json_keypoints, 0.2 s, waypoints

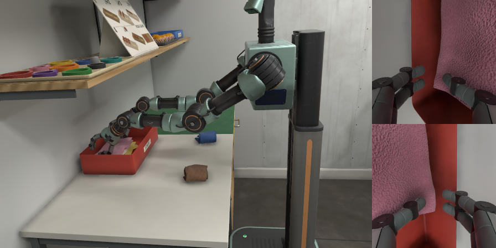R 821 -117 89, 75 10 -65, 65 0 76, 25, tips 0 -21 146, 12 21 147, -12 21 147. L 821 85 90, 75 -11 -65, -65 0 -76, 26, tips 0 22 146, 12 -22 146, -12 -21 147. Base. Camera 174 1293 630, 17 -93 -32, -99 -15 -7
{"right": {"points": [730.2, -129.9, 167.4, 805.8, -117.4, 72.4, 835.2, -117.6, 106.4], "thumb": [0.0, -21.1, 145.6], "index": [11.5, 20.9, 146.7], "middle": [-11.5, 20.9, 146.8]}, "left": {"points": [730.8, 97.3, 168.1, 805.9, 84.7, 72.6, 836.1, 84.6, 107.5], "thumb": [0.0, 22.0, 145.6], "index": [11.5, -21.6, 146.5], "middle": [-11.5, -20.9, 146.7]}, "base": [0.0, 0.0, 0.000]}

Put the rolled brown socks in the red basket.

{"right": {"points": [730.0, -129.6, 167.2, 806.0, -117.0, 72.6, 834.6, -117.2, 105.6], "thumb": [0.0, -21.7, 145.7], "index": [11.5, 19.8, 146.7], "middle": [-11.5, 19.8, 146.7]}, "left": {"points": [730.6, 97.0, 167.8, 806.1, 84.4, 72.8, 835.3, 84.3, 106.5], "thumb": [0.0, 21.6, 145.6], "index": [11.5, -20.7, 147.1], "middle": [-11.5, -20.7, 146.7]}, "base": [-0.1, -0.2, 0.000]}
